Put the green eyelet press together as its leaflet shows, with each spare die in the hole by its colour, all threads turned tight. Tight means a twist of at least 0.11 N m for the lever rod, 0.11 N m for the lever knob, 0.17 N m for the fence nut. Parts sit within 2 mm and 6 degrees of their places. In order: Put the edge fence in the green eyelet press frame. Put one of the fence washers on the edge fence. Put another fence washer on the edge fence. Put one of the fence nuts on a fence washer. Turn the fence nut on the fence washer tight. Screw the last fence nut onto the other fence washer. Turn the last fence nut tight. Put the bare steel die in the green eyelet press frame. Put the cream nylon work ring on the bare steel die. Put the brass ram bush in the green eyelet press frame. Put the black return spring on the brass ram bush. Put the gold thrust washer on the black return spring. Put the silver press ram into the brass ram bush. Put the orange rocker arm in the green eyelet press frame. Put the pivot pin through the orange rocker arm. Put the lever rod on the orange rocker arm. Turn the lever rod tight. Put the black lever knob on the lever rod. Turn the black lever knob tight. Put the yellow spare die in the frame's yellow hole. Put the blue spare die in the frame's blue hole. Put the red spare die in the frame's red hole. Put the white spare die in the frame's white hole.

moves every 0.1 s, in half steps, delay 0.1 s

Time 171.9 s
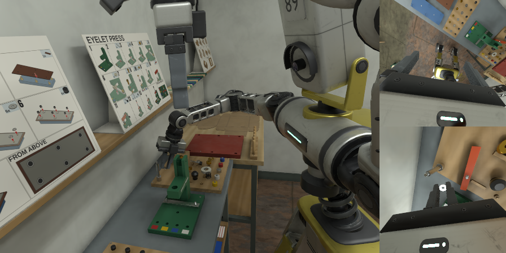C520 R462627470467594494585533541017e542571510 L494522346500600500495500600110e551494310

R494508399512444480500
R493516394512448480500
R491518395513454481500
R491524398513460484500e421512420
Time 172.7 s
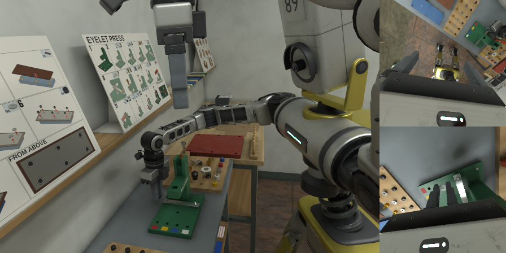C520 R459634428498600497541503591017e511578482 L494522346500600500495500600110e551494310

R510518510501480494500
R518510547500488497500
R521504569
R518500563
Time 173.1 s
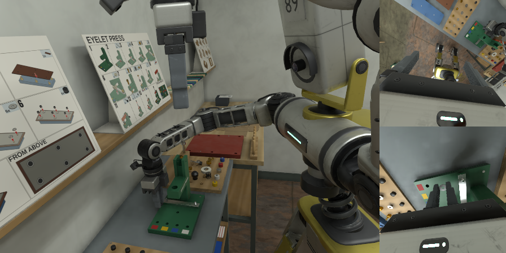C520 R461638429503600499527500596017e510580480 L494522346500600500495500600110e551494310

R513500547
R508500525
R502500509
hold
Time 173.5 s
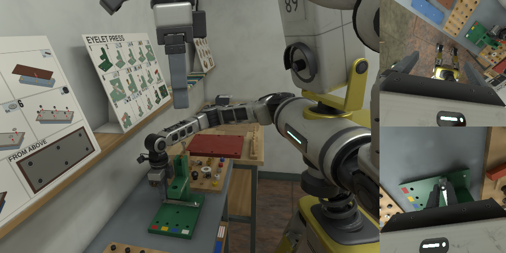C520 R464638439503600499526500596017e516579488 L494522346500600500495500600110e551494310

hold
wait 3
R500504500
R501510502
R501514502
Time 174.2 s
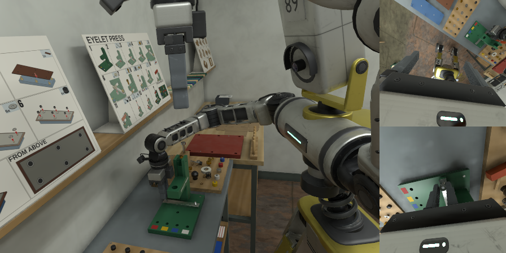C520 R464639439503600499527500596017e516579488 L494522346500600500495500600110e551494310

R500514500
R500518500
R500522500
R500516500
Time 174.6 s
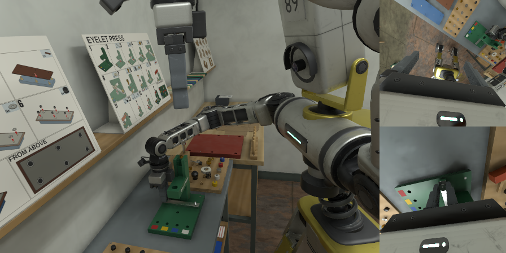C520 R464642439503600499527500596017e516581488 L494522346500600500495500600110e551494310

hold
hold
hold
R500500500499498498510
hold
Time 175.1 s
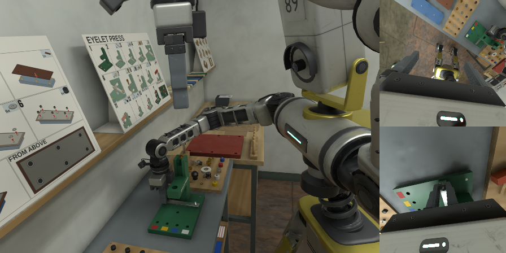C520 R464644439503600499526500596017e516582488 L494522346500600500495500600110e551494310

R500500500500500500500
hold
R500490500
R497472497
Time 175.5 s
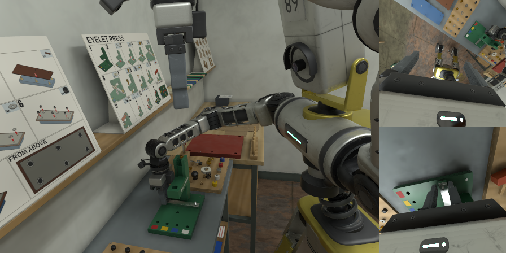C520 R464644439504600499526500597027e516582488 L494522346500600500495500600110e551494310

R493466482e488482492
R488478458
R486490449
R490494459
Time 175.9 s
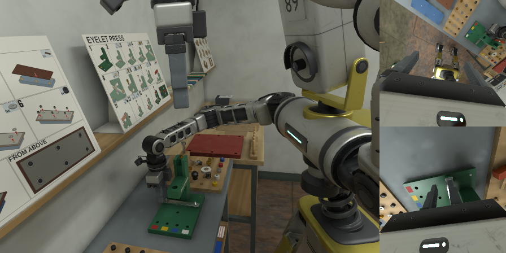C520 R463638433504600499526500597027e513579485 L494522346500600500495500600110e551494310

R495488494500500503500
R502478537499506506500
R507468572501508507500
R511464592504508507500
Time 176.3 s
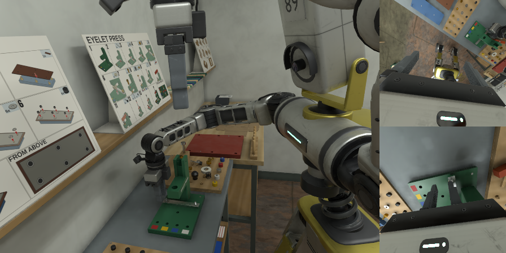C520 R462635435501600499528501596027e512578484 L494522346500600500495500600110e551494310

R515468599502502506503
R519474601502492506500
R525482602501478504500e564474559
R530490602501466502500
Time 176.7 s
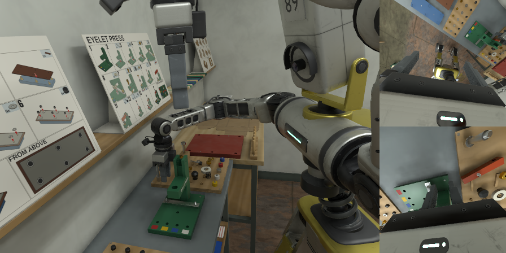C520 R466628456496600501526500597030e524574498 L494522346500600500495500600110e551494310

R535500601500456500503
R542508598502446499500
R546514597502440499500
R549518594500436497500
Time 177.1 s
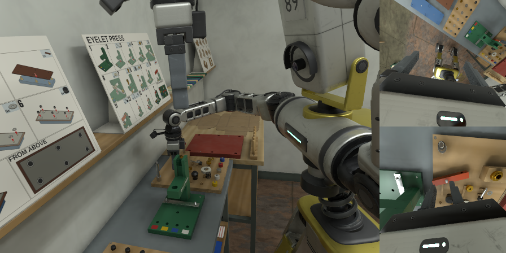C520 R474629478496600500491500600033e539570509 L494522346500600500495500600110e551494310

R552522592500434497500
R554524590502436496500
R556522589503438497500
R557522591503440497500
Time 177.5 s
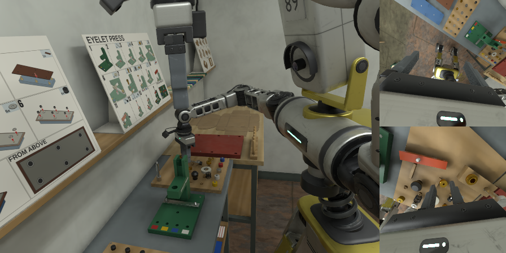C520 R485633498498600499447500585033e553566514 L494522346500600500495500600110e551494310

R555520585503446497500
R547516575502452499500
R533516553502464499500
R517522527502482499500
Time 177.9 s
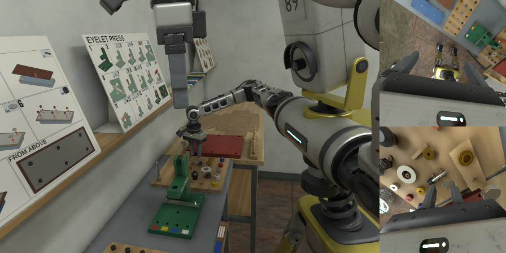C520 R496637515500600500420500559033e564562516 L494522346500600500495500600110e551494310

R506520508500494500500
R501512502500498500500
hold
hold
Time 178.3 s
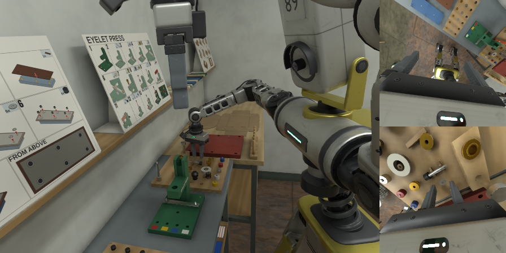C520 R497641517500600500416500555033e565561516 L494522346500600500495500600110e551494310

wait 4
R499498498
hold
R497500500
hold
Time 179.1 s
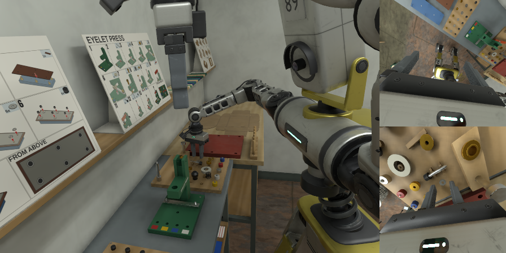C520 R497640517500600500416500555033e565561516 L494522346500600500495500600110e551494310

hold
R502514499
R503528500
R501530502
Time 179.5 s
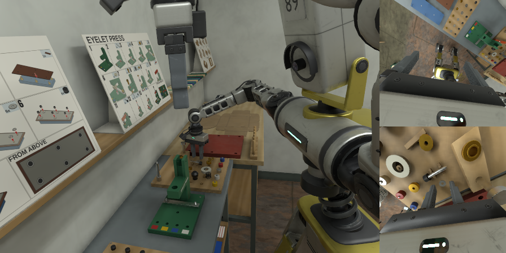C520 R497642516500600500416500555033e565562516 L494522346500600500495500600110e551494310

R501524502
R502514499
R500504500
hold
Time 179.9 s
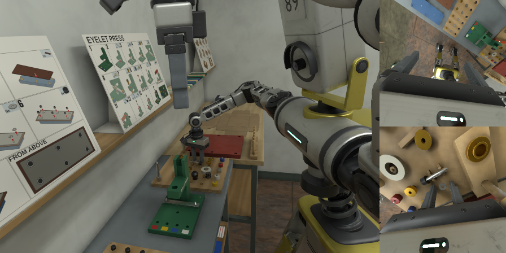C520 R497646517500600500416500555033e563563516 L494522346500600500495500600110e551494310

R500502500500500500492
hold
hold
R500502500500500500475
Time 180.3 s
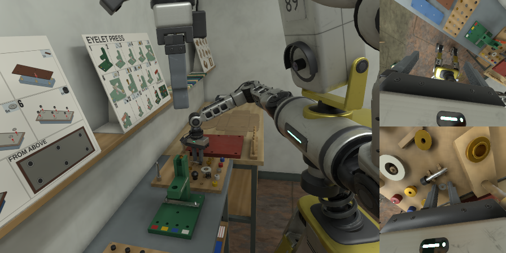C520 R497646517500600500416500555025e563563516 L494522346500600500495500600110e551494310

hold
hold
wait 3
R501478492500506500500
R502454477498512501500
